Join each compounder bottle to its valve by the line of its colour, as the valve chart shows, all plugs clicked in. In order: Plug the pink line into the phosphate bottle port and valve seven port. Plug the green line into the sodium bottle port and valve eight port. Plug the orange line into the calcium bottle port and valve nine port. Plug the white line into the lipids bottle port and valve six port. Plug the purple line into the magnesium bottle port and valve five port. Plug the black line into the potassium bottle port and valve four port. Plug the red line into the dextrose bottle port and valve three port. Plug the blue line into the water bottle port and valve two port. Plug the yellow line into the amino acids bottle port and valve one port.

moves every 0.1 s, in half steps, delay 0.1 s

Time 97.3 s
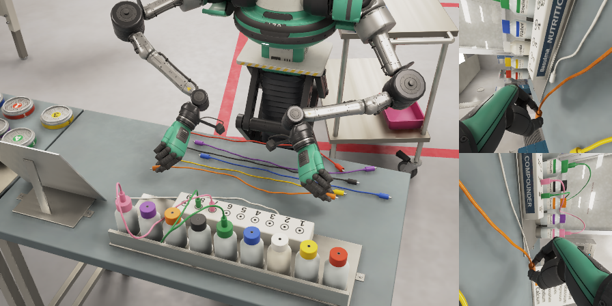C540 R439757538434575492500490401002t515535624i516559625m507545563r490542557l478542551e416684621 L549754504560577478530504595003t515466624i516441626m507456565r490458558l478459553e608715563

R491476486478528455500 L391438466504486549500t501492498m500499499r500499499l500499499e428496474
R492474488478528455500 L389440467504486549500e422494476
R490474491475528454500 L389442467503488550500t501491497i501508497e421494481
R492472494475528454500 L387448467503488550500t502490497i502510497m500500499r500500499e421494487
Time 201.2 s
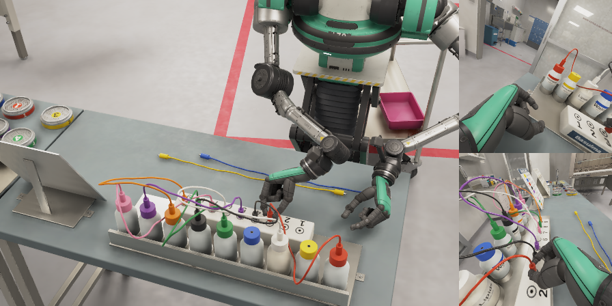C540 R516750484468573440413504550003t515535624i516560625m507545564r490543557l479541552e521715577 L565758484418549471467499594015t515474624i515432626m506457574r490460566l479461560e671711553

R500506500e495496498
R500506500e493496498
R501506502e493496498
hold
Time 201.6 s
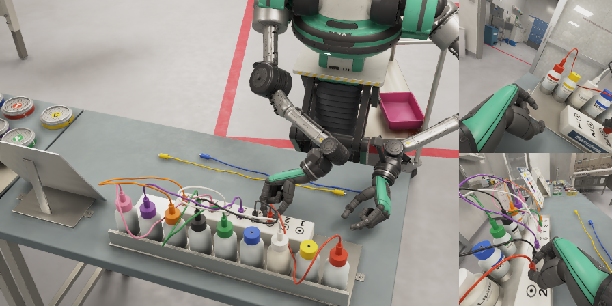C540 R516751484468573440413504550003t515535624i516560625m507545564r490543557l479541552e520714577 L565758484418549471467499594015t515474624i515432626m506457574r490460566l479461560e671711553

Ri500493498
R498502501500500500500t501508498i500492498
Rt501510497i501491497m500500499r500500499l500501499
Rt501511497i502489497
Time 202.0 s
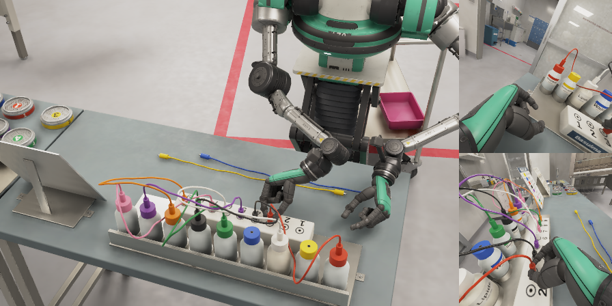C540 R516752484468573440413504550002t515535624i516560625m507545564r490543557l478541552e520714577 L565758484418549471467500594015t515474624i515432626m506457574r490460566l479461560e671711553

Rt501514496i502486496
R499506498t503522491i504478491
R497510497t503527488i505473487
R497516497t503527488e499494496
